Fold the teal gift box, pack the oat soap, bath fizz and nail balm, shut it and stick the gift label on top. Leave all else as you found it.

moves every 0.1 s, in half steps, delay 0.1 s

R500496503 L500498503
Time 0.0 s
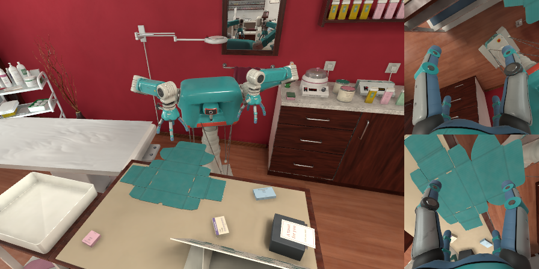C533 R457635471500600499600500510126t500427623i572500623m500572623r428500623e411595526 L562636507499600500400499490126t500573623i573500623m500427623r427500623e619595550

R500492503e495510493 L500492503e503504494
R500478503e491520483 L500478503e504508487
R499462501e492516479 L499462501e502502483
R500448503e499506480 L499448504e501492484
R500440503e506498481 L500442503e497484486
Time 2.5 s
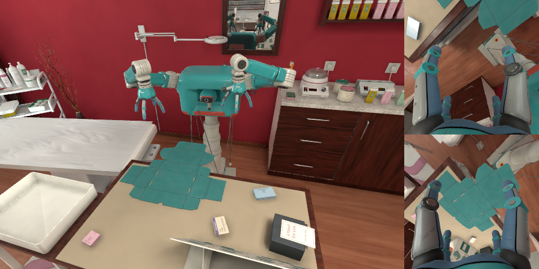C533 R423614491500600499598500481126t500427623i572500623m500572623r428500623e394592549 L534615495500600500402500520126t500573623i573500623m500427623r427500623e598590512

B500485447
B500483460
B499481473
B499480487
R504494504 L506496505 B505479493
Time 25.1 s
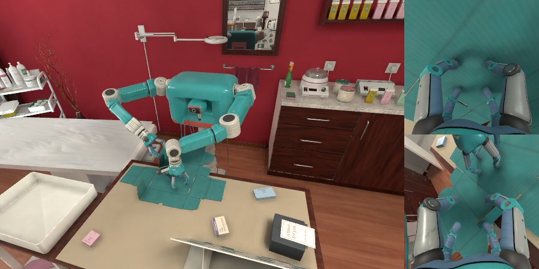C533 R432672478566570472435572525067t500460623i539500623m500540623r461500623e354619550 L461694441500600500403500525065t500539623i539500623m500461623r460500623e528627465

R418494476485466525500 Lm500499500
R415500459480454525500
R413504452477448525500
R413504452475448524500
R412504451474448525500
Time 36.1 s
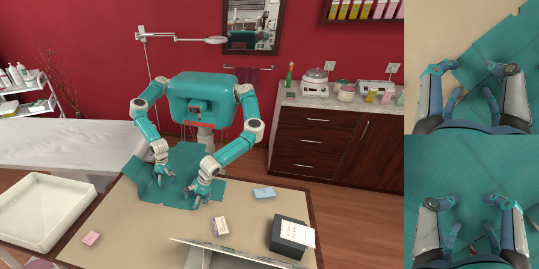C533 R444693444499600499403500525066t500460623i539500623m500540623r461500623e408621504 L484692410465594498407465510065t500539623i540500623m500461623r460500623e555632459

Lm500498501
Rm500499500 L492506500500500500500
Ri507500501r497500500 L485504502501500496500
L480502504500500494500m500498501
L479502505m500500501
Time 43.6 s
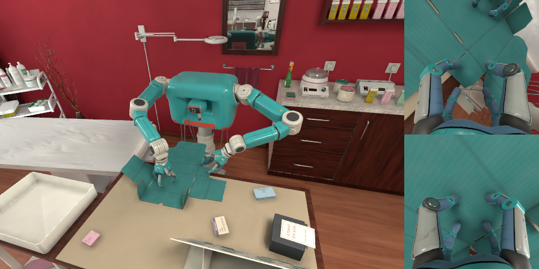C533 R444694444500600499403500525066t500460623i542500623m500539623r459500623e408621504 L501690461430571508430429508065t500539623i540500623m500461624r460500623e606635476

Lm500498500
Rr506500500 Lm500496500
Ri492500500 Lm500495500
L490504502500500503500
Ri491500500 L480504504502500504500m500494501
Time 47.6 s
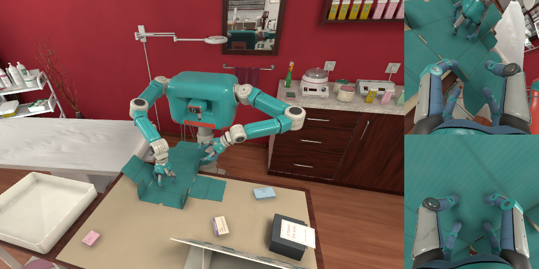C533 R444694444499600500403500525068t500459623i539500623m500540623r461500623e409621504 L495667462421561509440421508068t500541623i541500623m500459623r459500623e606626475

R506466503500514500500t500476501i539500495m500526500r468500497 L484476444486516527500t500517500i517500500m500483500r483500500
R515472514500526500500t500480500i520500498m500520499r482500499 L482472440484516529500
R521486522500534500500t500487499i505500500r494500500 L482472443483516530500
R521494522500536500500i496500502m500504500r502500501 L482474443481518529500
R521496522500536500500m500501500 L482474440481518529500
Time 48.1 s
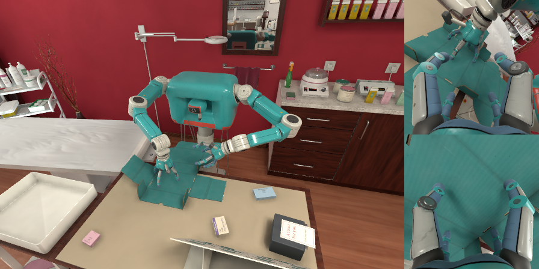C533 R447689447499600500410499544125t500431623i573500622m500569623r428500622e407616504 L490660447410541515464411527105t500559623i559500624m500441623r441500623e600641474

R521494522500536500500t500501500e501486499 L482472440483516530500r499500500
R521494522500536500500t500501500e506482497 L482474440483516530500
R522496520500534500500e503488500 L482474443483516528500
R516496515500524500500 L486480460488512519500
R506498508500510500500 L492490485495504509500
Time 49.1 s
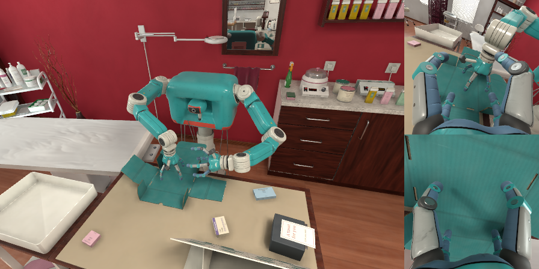C533 R453688453500600500431500572126t500430623i571500623m500570623r430500623e407613504 L485652430405517525496411545105t500560623i559500624m500441623r440500623e584651470

R500496503
hold
hold
hold
B502500500
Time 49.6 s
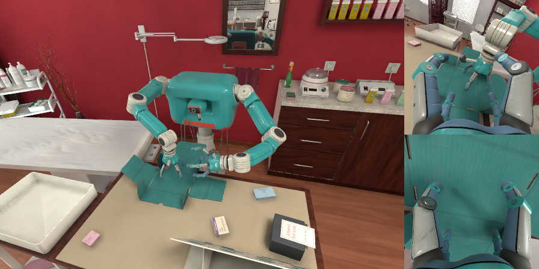C533 R453688453500600500431500572126t500430623i571500623m500570623r430500623e407613504 L485652430405517525496411545105t500560623i559500624m500441623r440500623e584651470

B511500500
B522500500
R498502496 B527500500
B520500501
hold
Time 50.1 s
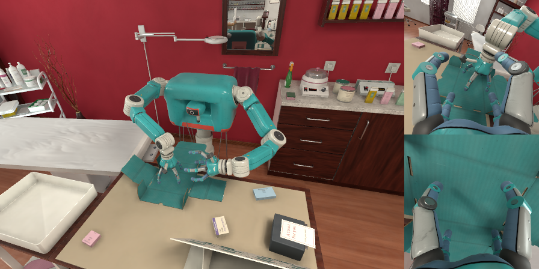C533 R450688444500600500431500572126t500430623i570500623m500570623r430500623e404613495 L482653420405517525495411545105t500560623i559500624m500441623r440500623e582651461

hold
hold
hold
hold
hold
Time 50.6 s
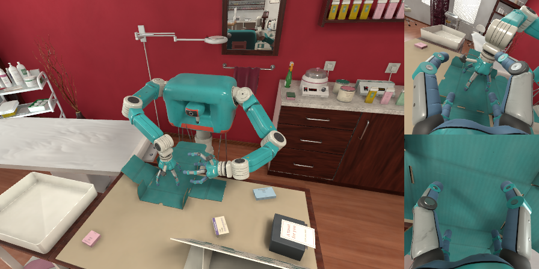C533 R450688443500600500430500572126t500430623i570500623m500570623r430500623e404613495 L482653420405517525495411545105t500560623i559500624m500441623r440500623e581651461

R505502507 L486510474507490493500
R506510505 L471528437515482487500
R507514504 L463536425518478484500
R506512505 L463536434516478485500
R504512504 L464542453510484490500
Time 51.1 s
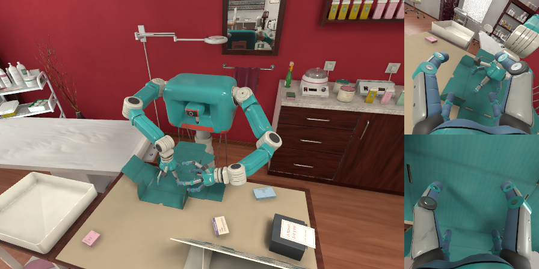C533 R452691444500600500430500572126t500430623i570500623m500570623r430500623e405614495 L476659408404524515482408534105t500560623i559500624m500441623r440500623e570648456

R500512503 L459552473505490494500
R499514501500498500500 L460554490
R501514501 L463552501501498499500
R501514501 L473542508
R500516503 L479528511
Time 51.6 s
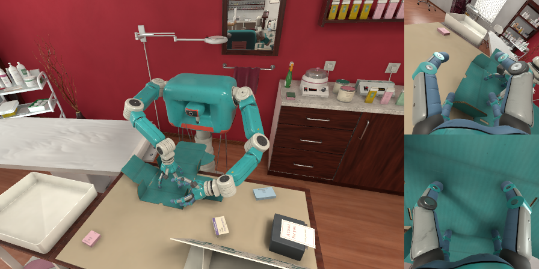C533 R452694444500600499430501571126t500431623i571500623m500570623r430500623e405616495 L465674403404527510477407529105t500560623i559500624m500441623r440500623e558652457

R500516503 L489516506
Ri499500500
Rt500499500i499500501
Ri498500501m500499501
hold
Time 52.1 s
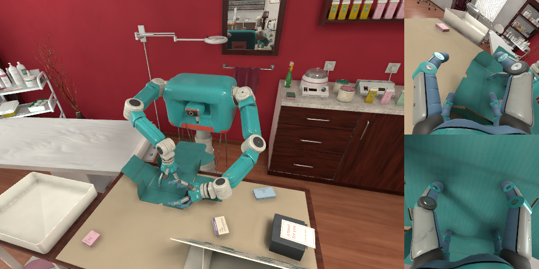C533 R452694444500600499430501571126t500431623i571500623m500570623r430500623e405617495 L464676404404527510476407529105t500560623i559500624m500441623r440500623e557653457

hold
hold
Ri498500501 L503498500
Rt500498500r501500501
hold
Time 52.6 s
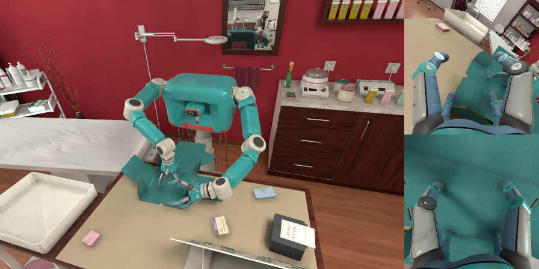C533 R452694444500600499430501571126t500431623i570500623m500570623r430500623e405617495 L464676404404527510476407529105t500560623i559500624m500441623r440500623e557653457

Rm500499501
Ri497500501
L502498504
Rm500498500 L505498513
L506498514500498500500
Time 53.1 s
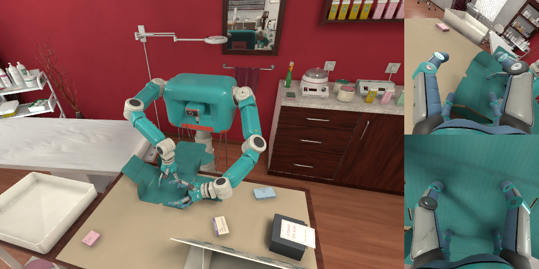C533 R452694444500600499430501571126t500430623i570500623m500570624r430500623e405617495 L464676405404527510476407529105t500560623i559500624m500441623r440500623e559654457

Lm500499500
Rr501500500 L503492514500502500500
L504478525497502500500
L507468537494502500500
L509468544493504499500
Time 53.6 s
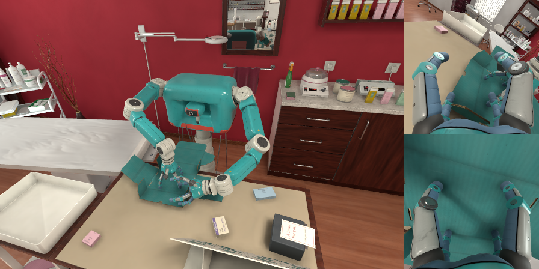C533 R452694444500600499430501571126t500430623i570500623m500570623r430500623e405616495 L466671409404527509477409534106t500560623i559500624m500440623r440500623e565653458

Ri497500501m500498501 L512470552492504500500
L514474556489504500500m500500499
Ri496500501r502500501 L515480563487506502500
L515488566485508502500
L518496569482510502500
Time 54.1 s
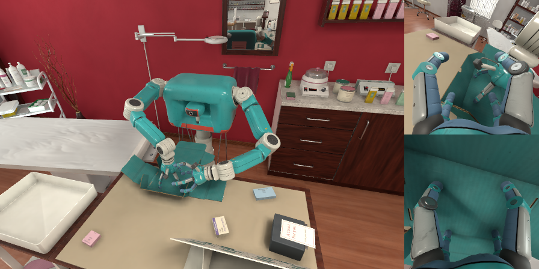C533 R452694444500600499430501571126t500430623i570500623m500570623r430500623e405617495 L468664421404527509480414547105t500560623i559500624m500442623r440500623e578653461

Rt500500499 L518504569482512502500m500498500
Rm500497501 L518514571480512501500m500497500
L517522570479512502500
L510514534490506502500
Rt500500501r503500501 L493488469514496499500m500497500
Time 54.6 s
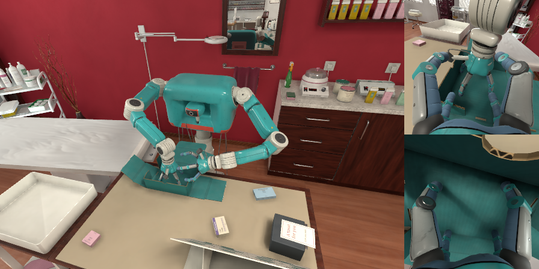C533 R452694444500600499430500571126t500430622i570500623m500570623r430500623e406617494 L473667439405528513487425565105t500560623i559500624m500441623r440500623e587656466

L478476417531488496500e455474466
Rt500501501 L472484398534484496500m500496499
Ri495500502 L483482403528486496500
L500466421521490498500m500495499
L524454462511498502500m500499500
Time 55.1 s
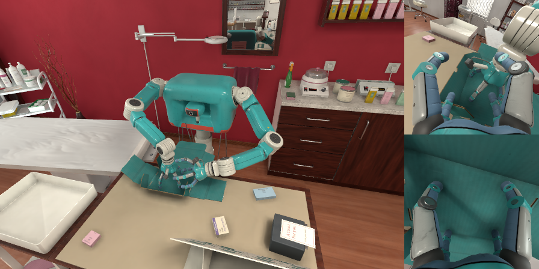C533 R452694444500600499430501571126t500430623i570500623m500570623r430500623e405617495 L469660416404528510479412543108t500560623i559500624m500439623r440500623e575649458

Rm500497502 L547462519500508506500m500501500
L563476561492514509500m500502500
L564486581489518512500
L557494588484520515500
L553500593475520515500
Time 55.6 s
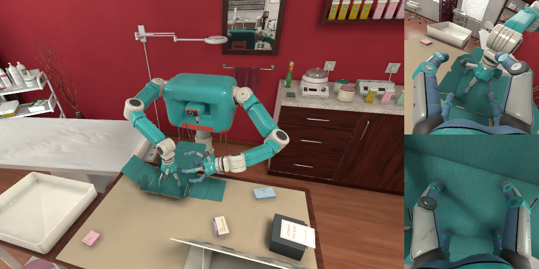C533 R452694444500600499430500571126t500430623i570500623m500570624r430500623e406617495 L483654429404521519491413549107t500560623i559500624m500440623r440500623e591652466

Rm500497501 L542506590462518514500
Rt500501501r503500501 L526510587448516515500
L513512580440514515500
Rt500502500m500497500 L510512577437514515500e531524543
Rt500502500 L512514579437514515500e530522544
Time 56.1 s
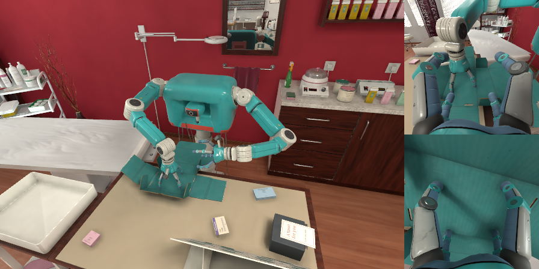C533 R452694444500600499430501571126t500430623i570500623m500570624r430500623e405617495 L491656452405518524510443582107t500560623i559500624m500440623r440500623e603659479

L513514577437514515500
L509518576440512515500
Rm500498501 L500528574445512515500
L487542559461508510500
Rt500502501 L470558541482504505500
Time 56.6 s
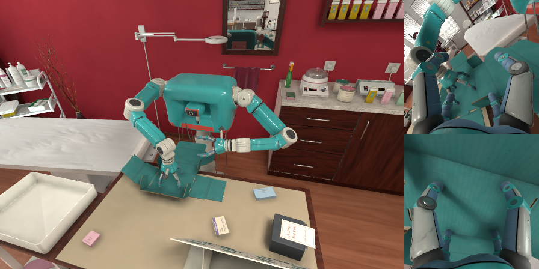C533 R452694444500600499430501571126t500430623i570500623m500569623r430500623e405617495 L492664474405519524525499597107t500560623i559500624m500440623r440500623e607667491

L463560523
L467550513
L478532507
Rm500499501 L490512502
hold
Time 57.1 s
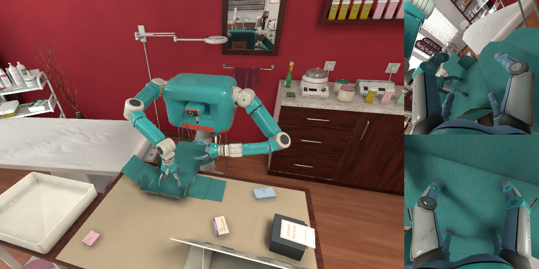C533 R452694444500600499430501571126t500430623i570500623m500569623r430500623e405617495 L485675478405519525525500597107t500560623i559500624m500440623r440500623e602674494

hold
Rm500499500 L501498490
L501498484
L499498483
Rt500503501 L498498485
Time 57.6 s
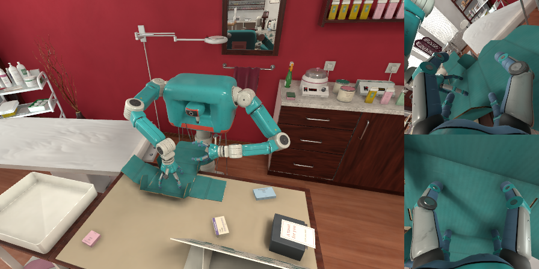C533 R452694444500600499430501571126t500430623i570500623m500570623r430500623e405617495 L485675475405519525525500597107t500560623i559500624m500440623r440500623e601674493

L497498486
L495496487
L495488485501500499500
L493480478504500498500
L493478472507498498500
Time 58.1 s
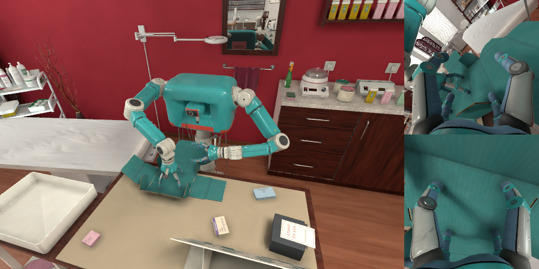C533 R452694444500600499430501571126t500430623i570500623m500570623r430500623e405617495 L484673472405519526526497597107t500560623i559500624m500440623r441500623e599673490

L493476469507496498500
L493478466507496498500
L492480465507498498500r499500499
L495488473
Lr497500499
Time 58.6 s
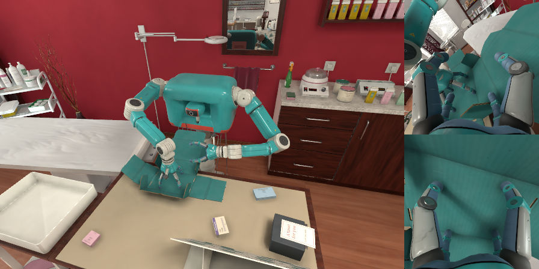C533 R452694444500600499430501572126t500430623i570500623m500569623r430500623e406617495 L483668467405519526524487596107t500560623i559500624m500440623r443500623e597670484

hold
Lr495500499
L498498487497498500500
L495494476507498498500r494500499
Rm500500501 L491488462515500495500
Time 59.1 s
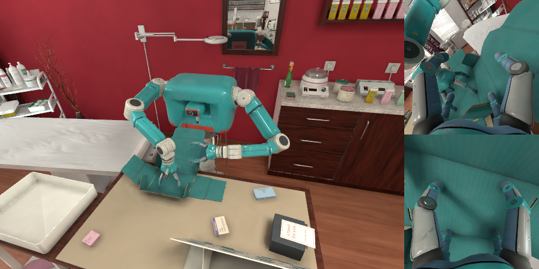C533 R452694444500600499430501572126t500430623i570500623m500569623r430500623e406617495 L482667466405519526523483596107t500560623i559500624m500440623r442500623e597670483

L490486452518500495500
L488488451518498495500r495500499
L487492450520498494500r494500499
L487498452518498495500
Rm500500499 L490500466508500497500
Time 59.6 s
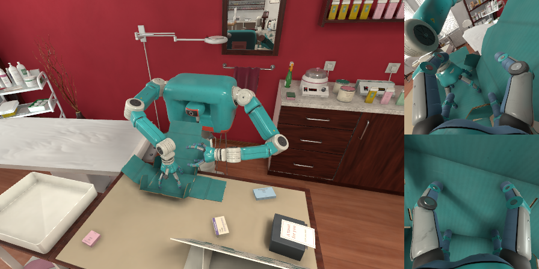C533 R452694444500600499430500572126t500430623i570500623m500570624r430500623e406617494 L479664455406519529521462590106t500560623i559500624m500440623r441500623e591667476

Rt500504501 L497504483501500499500r494500499
hold
hold
L495504476504498498500r493500498
L488504457515496495500e481490480
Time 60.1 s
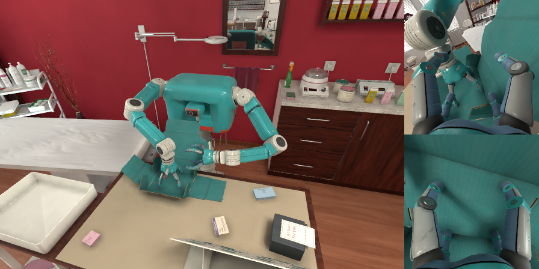C533 R452694444500600499430501572126t500431623i570500623m500570623r430500623e405617495 L479664452406519529520459589106t500560623i559500624m500440623r442500624e589666474

L487510447520496494500
Rt500503502 L487514447520496494500r493500498
L487518452518496495500
Rm500499501 L488518459515496495500
L495514476
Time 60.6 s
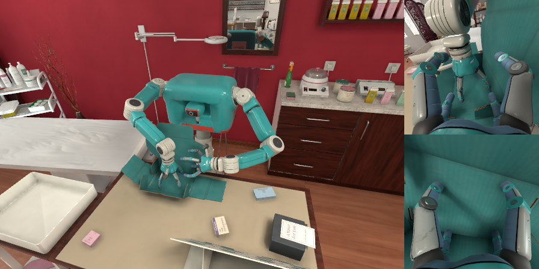C533 R452694444501600498430501572126t500431624i570500623m500570623r431500623e405617495 L475666440406519530514441580106t500560623i559500624m500440623r441500623e582663468

L498510490501498499500
Rt500502500
hold
R500510506t500504499i494500500m500495500r505500500
R499472504t500510500i489500500m500490500
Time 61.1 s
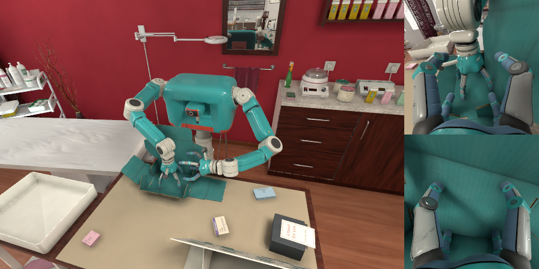C533 R452694444500600499430501572126t500431623i570500623m500570623r431500623e405617495 L475666439406519530513440579106t500560623i559500624m500440623r441500623e581663468

R500428503t500505500i494500500m500495500 Lr492500498
R499396499497498497500t500503500i495500500m500496500r504500500 Lr492500498
R494398495494496495500m500497500r504500500
R478424482485486481500t500501500r504500500
R465450470475476468500t500503500 Lr491500498
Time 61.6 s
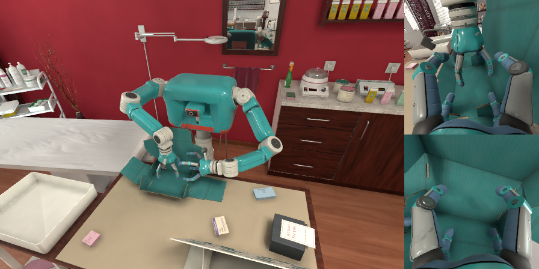C533 R450673443507600494427509568109t500438623i560500623m500561623r439500623e398605498 L475666438406519530513440579106t500560623i559500624m500440623r441500623e581663468

R455462464467470462500t500512501i481500501m500481501r518500501
R455466461464468459500t500501500i499500500m500499500r501500500
R456468459464468456500i504500499r497500499
R454466458464468456500 Lr491500498
R452466458463468458500m500504499
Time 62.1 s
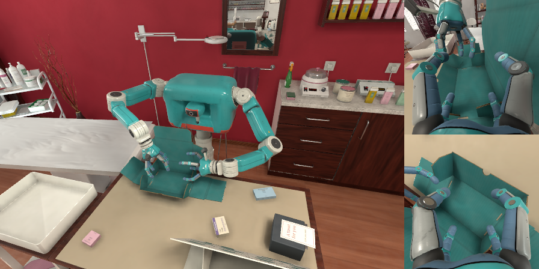C533 R440664433543586473423551538102t500441624i557500623m500557624r443500624e376614508 L475666438406519530513440579106t500560623i559500624m500440623r441500623e581663468

R453466457463468458500 Lr490500498
R453468457463468458500
R459476462464470459500m500501500
R480510484473478470500
R499540507482486484500
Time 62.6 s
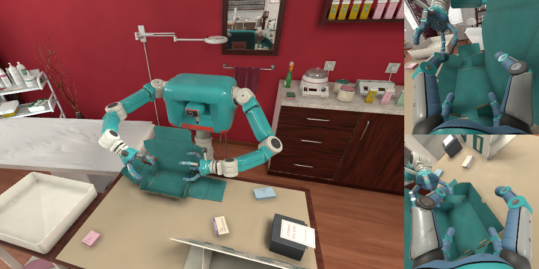C533 R429656422579553468444583497106t500440623i560500623m500559623r441500623e375633511 L475666438406519530513440579106t500560623i559500624m500440623r441500624e581663468

R506534511491494492500
hold
hold
hold
hold
